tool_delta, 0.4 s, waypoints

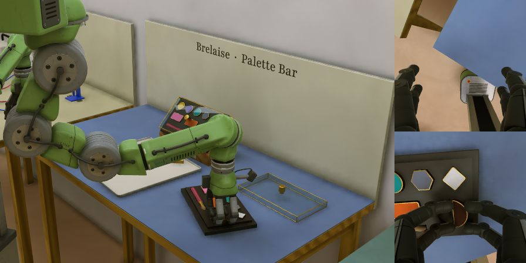R 70 752 1200, 0 100 0, 25 0 -97, 14, tips 19 -17 132, 18 13 129, -18 13 129, -18 -16 131. L -579 665 1715, 0 100 0, 96 0 -27, 126, tips 18 74 147, 18 -74 147, -18 -74 147, -18 74 147. Base. Camera 772, 0 38 92, 100 -1 0

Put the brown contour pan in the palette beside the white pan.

R500499500500500500499t500499500i500500500m500500500r500500500 L500500500 B500500500
